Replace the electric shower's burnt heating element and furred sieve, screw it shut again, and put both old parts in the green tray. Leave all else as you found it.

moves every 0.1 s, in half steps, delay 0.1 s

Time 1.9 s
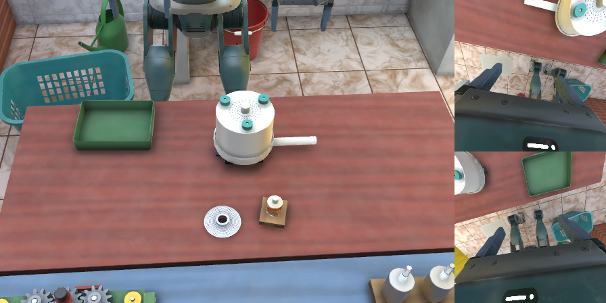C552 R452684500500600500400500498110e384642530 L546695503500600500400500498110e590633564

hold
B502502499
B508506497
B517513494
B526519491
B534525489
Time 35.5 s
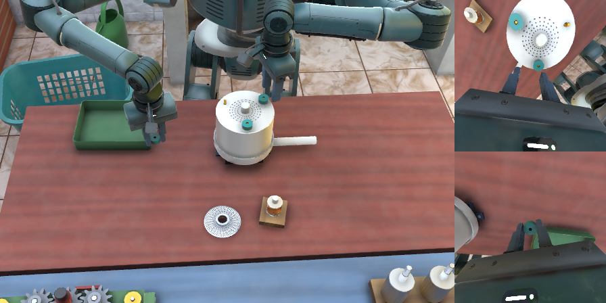C552 R456741446501600501405501469025e397676492 L527711466500600500464500593040e601660462

R434574470499536502500e485526516 L493500504500504500500
R449568477500528502500e495520505 L500500500
R468560487500516500500
R487544495500506500500
R496528499
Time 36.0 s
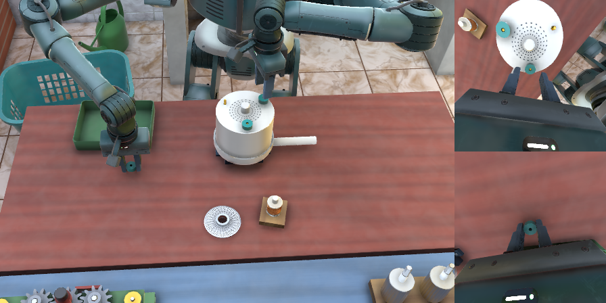C552 R443759441500600501400500492025e395682494 L526712467500600500467500594040e600660461

R500514500
R500504500500500500516
hold
hold
hold
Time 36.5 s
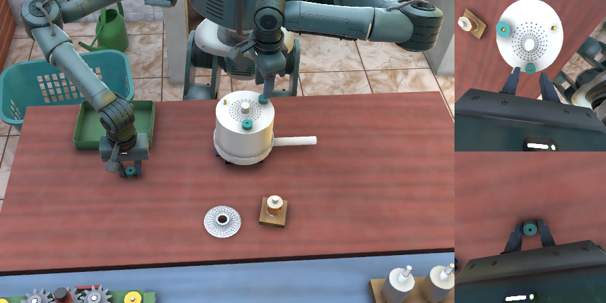C552 R442762440500600501400500492040e396683493 L526712467500600500467500594040e600660461

hold
hold
R500478500 L500514502500504500500
R500456500500502500500 L503530503500506500500
R502434500498510500500 L503540503500506500500
R502426500500518500500 L502540501
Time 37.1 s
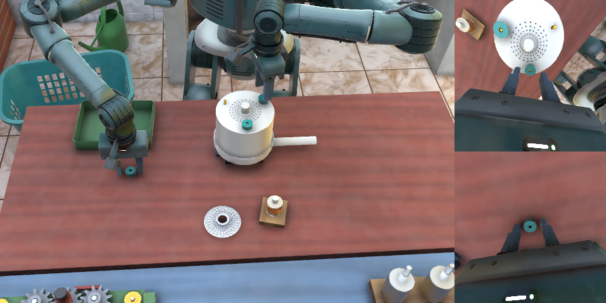C552 R442756441500600501400500494041e395680495 L526716467500600500469500595040e600663461

R502424500500526500500 L500530500
R502428501500532500500 L500518500500500500478
R503430503500534500500 L500508500
R502428501500536500500e501466504 L500504500500492500500
R502428501500536500500 L500500500500454502500
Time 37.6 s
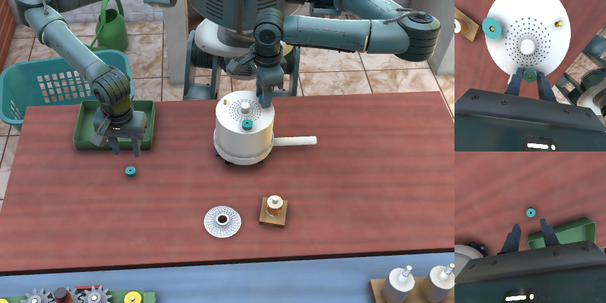C552 R443739441500600500401500516041e394674496 L526721468500600500470500596026e600666460

R504428501500536500500 L500500500500412502500e499484504
R502430501502536501500 L500500500500388500500
R502428501500536502500 L500500502500384500493
R502432501500534500500 L500500502500384500504e499480504
R502436501500532500500 L500500502500384500500
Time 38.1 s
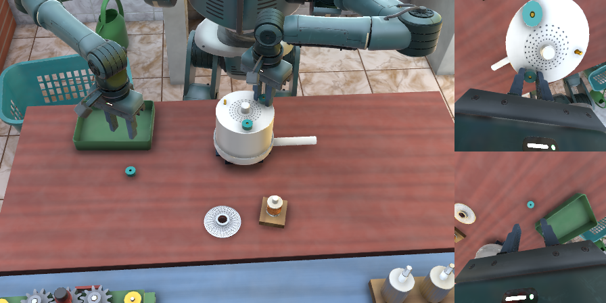C552 R444718441499600500413500550041e394665497 L526721467500600500410500543023e600662461

R502450501500526500500 L500500502500384500500
R502464501500524500500 L499500502500382500500e499480504
R500482500500550500500 L499502502500384500500
R500494500500582500500e502490501 L499502502500384500500
R500500500500602500500 L499502502498384500500
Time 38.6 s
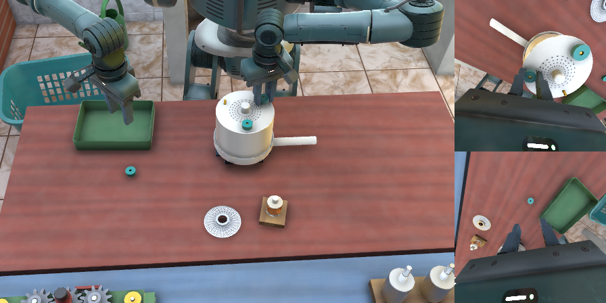C552 R444708442500600500436500577041e395661498 L526721467500600500417500444023e600657462

R500500500500606500500 L498502500498382500500e496476507
R500502500500606500500e502488501 L498502500500384500500
R500500498500604500500 L498502500500384502500
R500500498500606500500 L498502500499384502500
R498502500500606500500 L498502500498384500500e496474509
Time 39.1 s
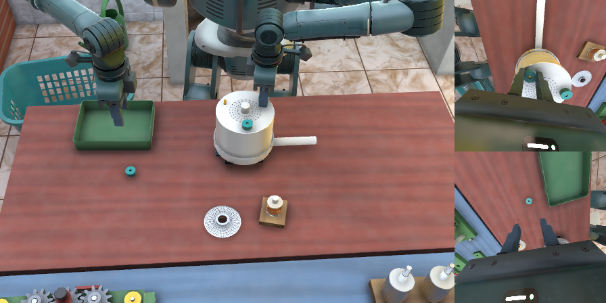C552 R445708442500600500516500599041e396659498 L526721468500600500496500400023e599652464

R498502500500606502500e503486503 L498502499498384500500
R498500500500606502500 L498502499498384500500
R500500498500606500500 L500502498498384500500
R500500500500606500500 L500502498498382500500
R500500500500606500500e503486503 L500502498498382500500e489470513
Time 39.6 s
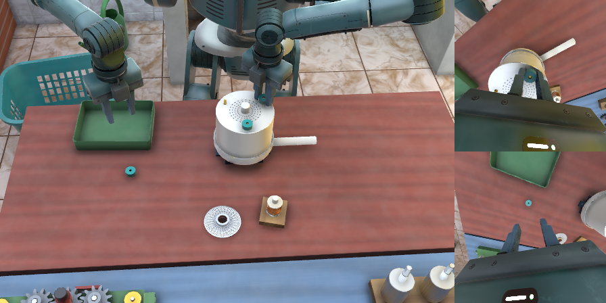C552 R444708441500600500593500536041e396656499 L526721468500600501589501455023e598646466

R502500500500606502500 L500502498498384499500
R500500500499606502500 L501502498498384499500
R500500500500606502500 L501502498498384499500e487468515
R500500500500604500500 L501502498498384499500
R501500498500606500500e505482505 L503502497498390499500
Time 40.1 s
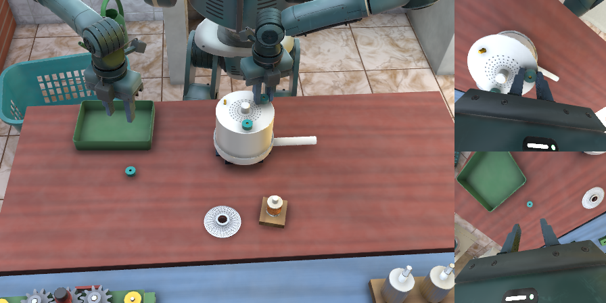C552 R444708442500600501584500446041e397653499 L526721468499600501584500554023e595637470

R500500498500606500500 L503504497500430498500
R500498500500602502500 L503504497500472498500
R500500500500578502500
R500502500500552500500
R501502498500526500500
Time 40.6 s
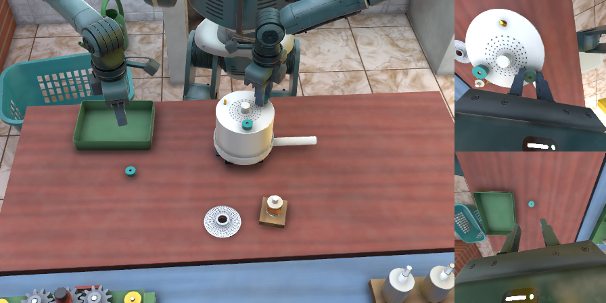C552 R444708442500600501517501402041e398650500 L526721468499600500555500584023e594635471

R501500498500510500500
hold
R500500500
L500500500500500500500
hold
hold
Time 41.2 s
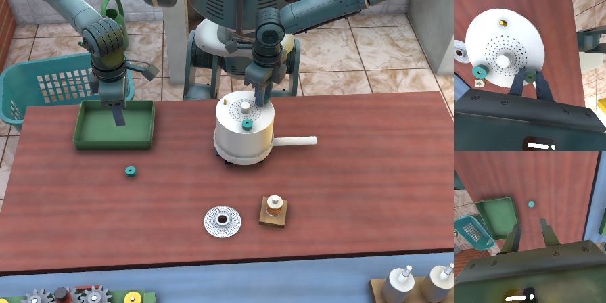C552 R444708442500600500510500400041e398650500 L526721468499600500554500584023e594635471

hold
L502502500500548498510
L504502499500594498500
L502502500500616500500
L500502500500616500500
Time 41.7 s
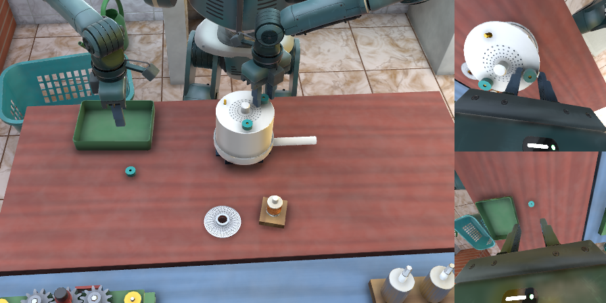C552 R444708441500600500510500400041e398650500 L526721468500600500589500545033e596640469

L498500500500618500500e509526488
L500500498500618500500
L500500500502616500500
L500500500502616500500
L500500500500618500500e504522491
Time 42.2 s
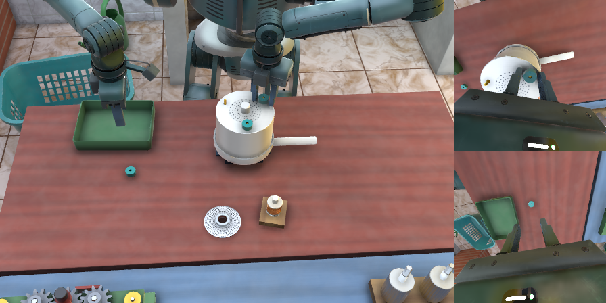C552 R444708441500600500510500400041e398650500 L526721468500600500584500446033e598647466

L500500500500616500500
L498500500500618500500
L500502500500616500500
L500500500500616500500e505520495
L500500500500616500500
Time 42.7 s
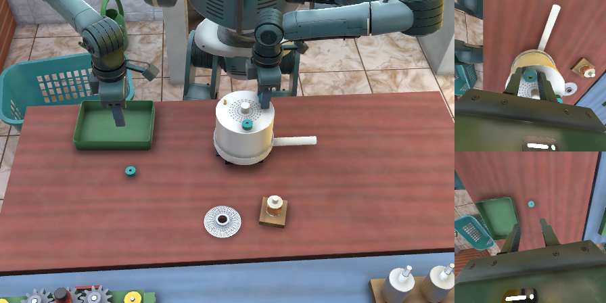C552 R444708441500600500510500400041e398650500 L526721468500600500495500400033e599653463

L498500500500618500500
L500500500500616498500
L500500500500618498500e501516494
L500500500502616500500
L500500500502616500500
